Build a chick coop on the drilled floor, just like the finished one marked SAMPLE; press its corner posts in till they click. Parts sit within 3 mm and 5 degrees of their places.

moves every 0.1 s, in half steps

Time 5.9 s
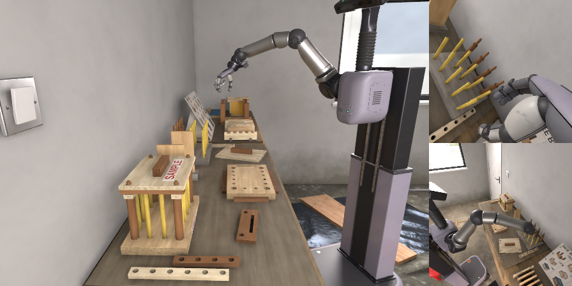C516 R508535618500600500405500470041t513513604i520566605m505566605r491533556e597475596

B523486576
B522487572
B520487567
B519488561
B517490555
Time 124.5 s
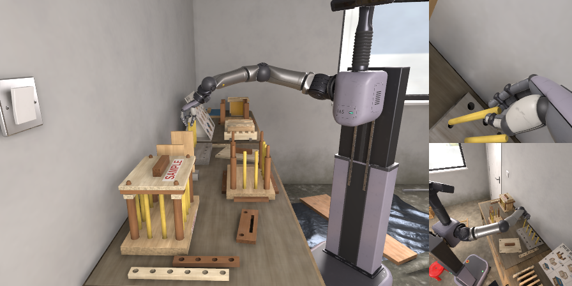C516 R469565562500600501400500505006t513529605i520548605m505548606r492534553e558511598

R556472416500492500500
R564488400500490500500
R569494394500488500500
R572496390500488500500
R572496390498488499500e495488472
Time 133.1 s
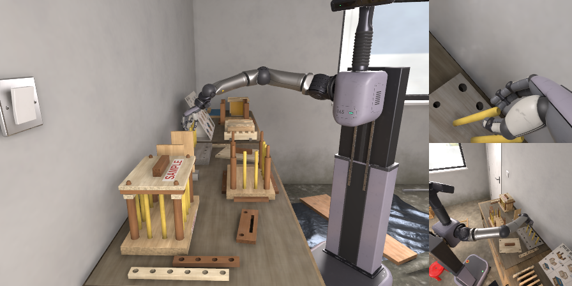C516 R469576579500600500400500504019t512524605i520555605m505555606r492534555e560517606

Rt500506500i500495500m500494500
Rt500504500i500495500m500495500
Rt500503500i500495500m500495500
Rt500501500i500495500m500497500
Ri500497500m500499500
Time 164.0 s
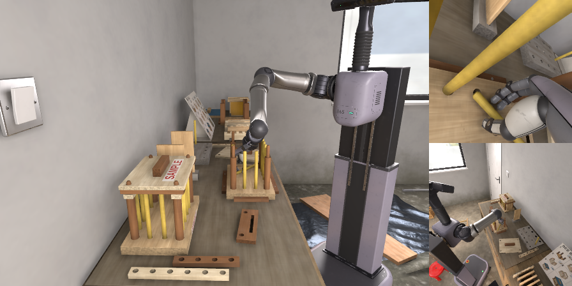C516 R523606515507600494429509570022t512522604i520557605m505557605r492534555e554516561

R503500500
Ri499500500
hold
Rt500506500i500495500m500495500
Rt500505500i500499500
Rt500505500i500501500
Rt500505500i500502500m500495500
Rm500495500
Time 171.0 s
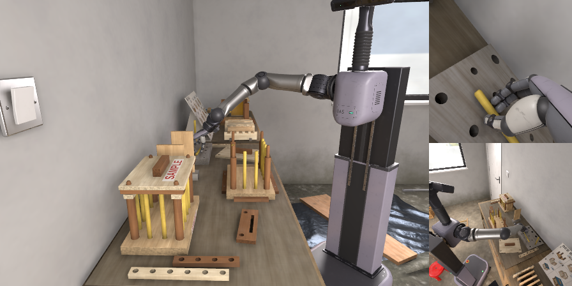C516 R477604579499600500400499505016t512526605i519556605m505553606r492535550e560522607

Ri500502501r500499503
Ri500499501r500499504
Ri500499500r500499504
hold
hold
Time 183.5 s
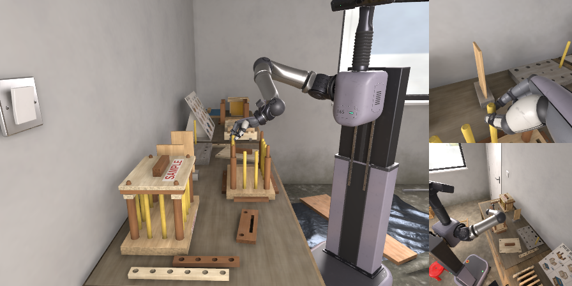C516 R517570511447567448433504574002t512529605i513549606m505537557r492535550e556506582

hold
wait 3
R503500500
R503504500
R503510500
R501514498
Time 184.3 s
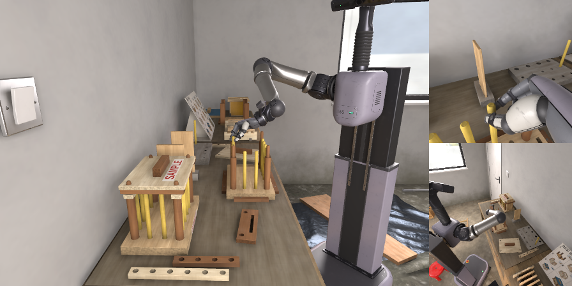C516 R518571512447567448433504574002t512529605i513549606m505537557r492535550e556506581

R501518498
R503520500
R503520500
R503516500
R501510498
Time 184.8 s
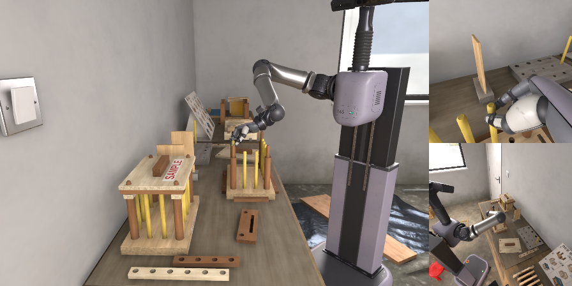C516 R517576512447567448433504574002t512529605i513549606m505537557r492535550e555508580

hold
hold
hold
Rt501505498i500496499
Rt500502500i500499500
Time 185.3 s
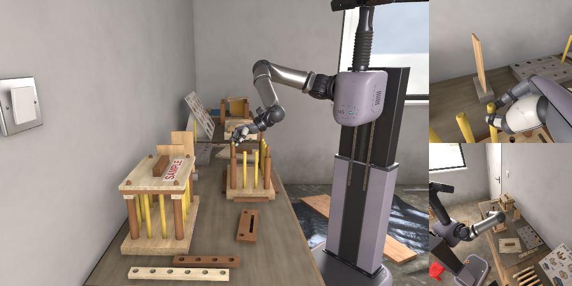C516 R517577512447567448433504574002t512529605i513550606m505537557r492535550e555509579

Rt500499500i500501500
Rt500497500i500502500
Rt500496500i500503500
Rt500495500i499504500
Rt500497500m500500501r500500501
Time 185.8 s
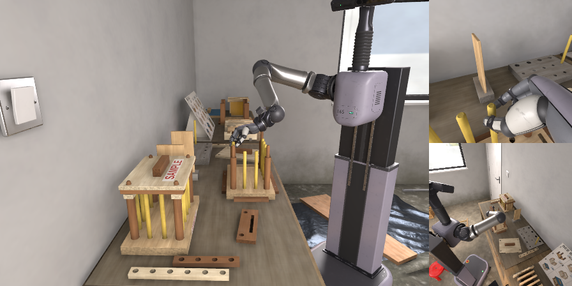C516 R517577512447567448433504574008t512524605i513553606m505537557r492535551e555509579

Ri500502499m500500502r500499503
Rt500501499i500500499r500499504
Rm500500502
Rm500500502r500500502
hold
Rm500500502r500500501
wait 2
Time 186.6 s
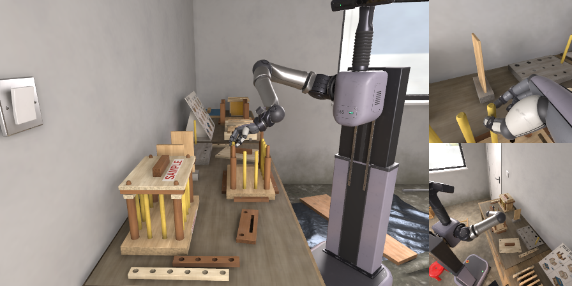C516 R517577512447567448433504574008t512525604i513554605m505537562r492534555e555509579

R503482500
R503466500
R503456500e506490518
R503458500
R503472500
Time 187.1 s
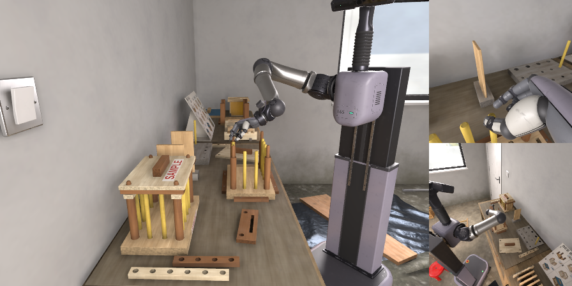C516 R517570512447567448433504574008t512525604i513554605m505537562r492534555e556507582

hold
R503496497502500501500
hold
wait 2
Rt500499501i500502501m500500501
Rt500492502i500510502m499500510
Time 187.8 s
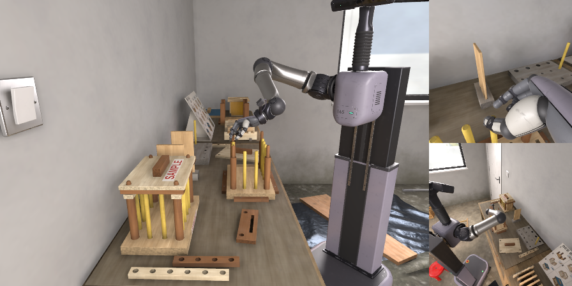C516 R517569511447567448433504574008t512525604i513554605m505537562r492534555e556506582

Rt500479502i503522502m498509528
Rt501471500i506528500m498533540
Rt501472497i505523497m500550532
Ri505515497m501539517
Rm502523502
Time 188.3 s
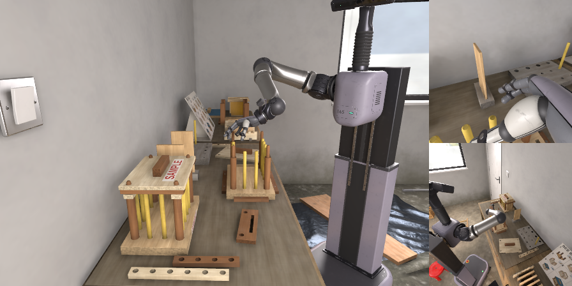C516 R518569511447567448433504574077t513493604i518586605m504579606r492534555e556506582

Rm501511499
hold
hold
hold
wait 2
R498474509501500498500t500507502i500497501m500495501
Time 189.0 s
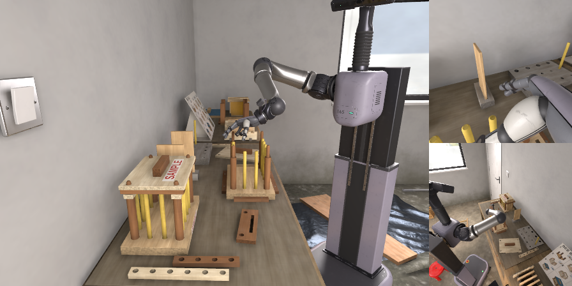C516 R518569511447567448433504574081t513490603i520589604m505590605r492534555e556506582

R491452523503498497500t500517501i500489501m500487500
R478448557506494492500i500488501
R465464588512490489500i500489500m500488500
R454480613516486485500t500511499i500490499m500488500
R449490622520482483500t500514500i500490500m500488500
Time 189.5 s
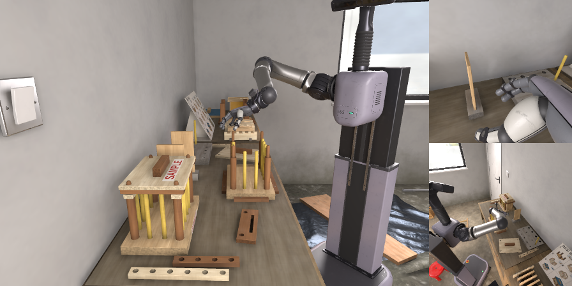C516 R513562522452572450430503571056t513506604i520575606m505575605r492534555e561506599

R446494625523480483500t500515500i500489500m500488500
R446498625524480481500i500488500m500488500
R446498625524480481500t500502500i500488500m500490500
R448498624526480482500t500502500i500494500m500495500
R446498625526480485500t500499500i500499500m501500500
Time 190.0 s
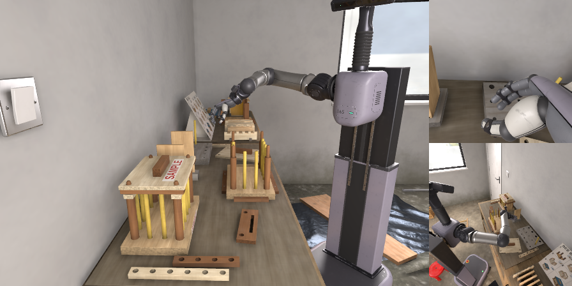C516 R500561553472586458420503560024t513521604i520557606m505557605r492534555e571520622

R446500625526482485500t500504499i500499499m500499499r500500499
R446500625527482486500t500502500i500498500m500499500r500500501
R446498625529480485500i500498500m500498500r500500499
R446498625527480486500t500501500i500498500r500500498
R446498625529480488500t499500500i500499500r500499500
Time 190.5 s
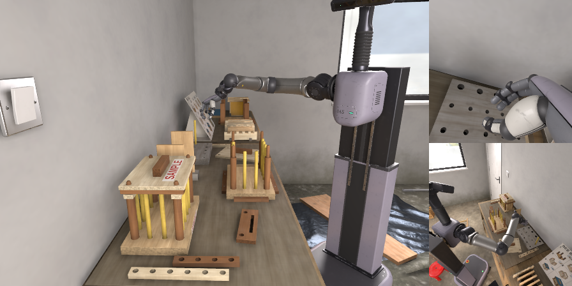C516 R488562580487595473412502548020t513523604i520556605m505556605r492534555e575530627

R446498625530480489500r500500501
R446496625530482489500
R448496624529482491500
R449500622528482492500e478458476
R456516607524484494500e476464472
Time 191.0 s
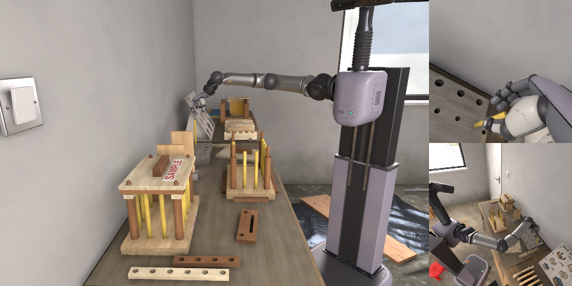C516 R477562608498600492407501536020t512523604i520555605m505556605r492534556e573524624

R463532587517488496500e473476470
R476546556511494499500
R488554527
R498554509
R502546501
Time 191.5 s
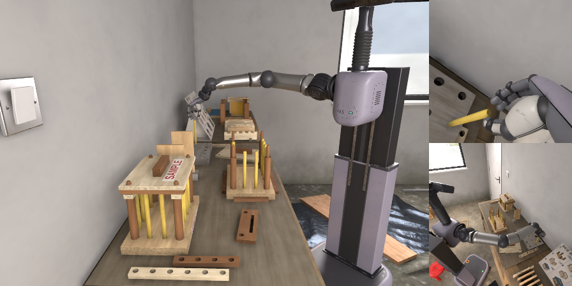C516 R471572621500600500405500531020t512523604i520555605m505556605r492534556e569522620

R503530500
hold
hold
hold
hold
Rt500504500i500495500m500495500
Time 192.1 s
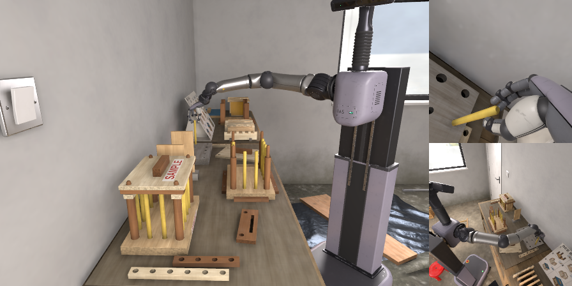C516 R471576621500600500405500531020t512523604i520555605m505555605r492534556e569523620

hold
Ri500495500
Rt500503500i500495500m500495500
Rt500503500i500495500m500495500
Rt500503500i500495500m500495500
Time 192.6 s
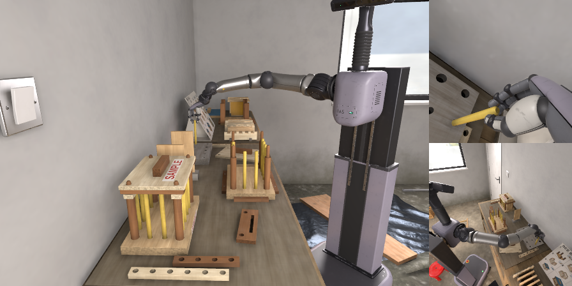C516 R471576621500600500405500531007t512528604i520548606m505547605r492534556e569523620

Rt500499500i500499500m500495500
Rm500495500
Rt501504499i499497499m500499499r500500499
Rm500501499r500500498
R503486497i500496499
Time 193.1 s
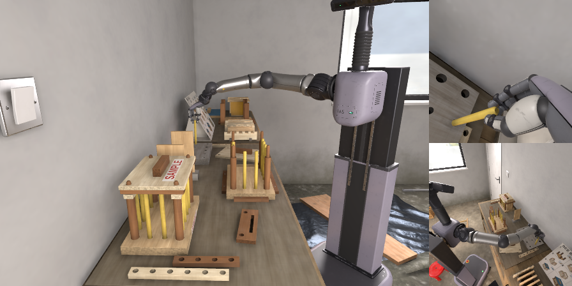C516 R471576621500600500405500531006t512528604i520547606m505545605r492534554e569523620

R503464497i500497499r500500498
R505442491
R508426481m500499500
R516430456500498500500
R528450424500494500500
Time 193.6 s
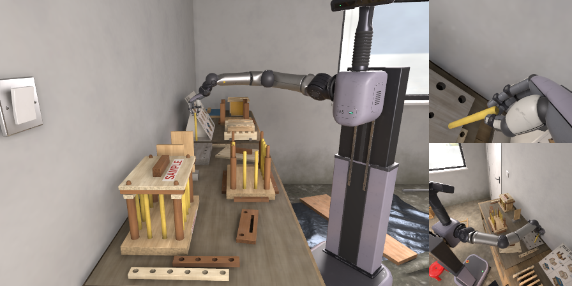C516 R473564616500600500405500530006t512528604i521547606m505545605r492534553e570521621

R537474398501492498500
R541490380500492500500
R543496372500492500500
R545498370500492500500
R545498370500490500500
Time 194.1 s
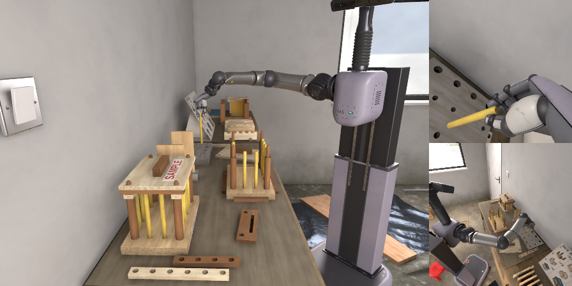C516 R481562591499600500403499524006t512528604i521547606m505545605r492534553e571521622

R545498370500490500500
R546498371498490499500
R545498370498490499500
R545498370498490499500
R545498370498490499500
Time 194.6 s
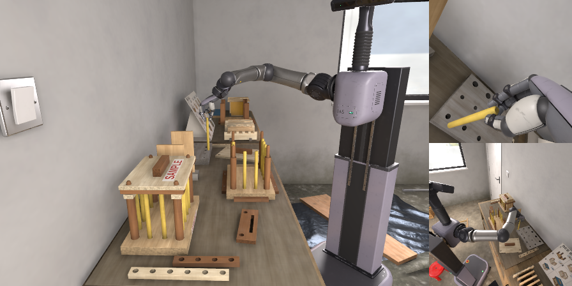C516 R490561566499600500402499518006t512528604i521547606m505545605r492534553e567513615

R545498370500490500500
R545500373500490500500
R548498373500490500500
R554498375498490499500
R566498382498490499500
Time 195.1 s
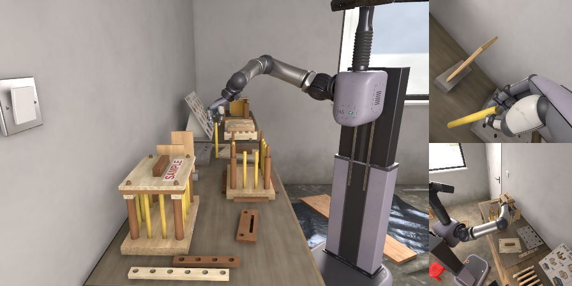C516 R501561535500600500400500510006t512528604i521547606m505545605r492534553e562503600

R582498397498490499500e491476445
R587504416500492500500e495484459
R579516441500494500500
R557530464
R531544482
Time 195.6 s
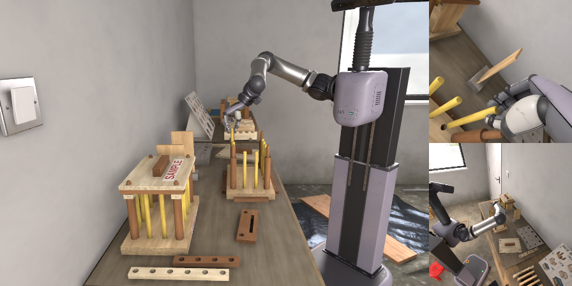C516 R516565521500600500400500505006t512528604i521547606m505545605r492534553e560499590

R514542493
R505526497
R503510500
hold
hold
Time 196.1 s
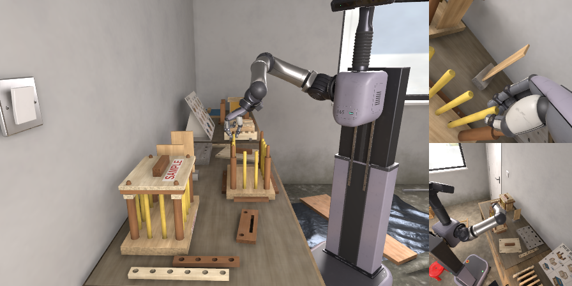C516 R517570520500600500400500505006t512528604i521547606m505545605r492534553e559501589

R502500501500500503500
R500500503499500504500
hold
hold
hold
R503500500
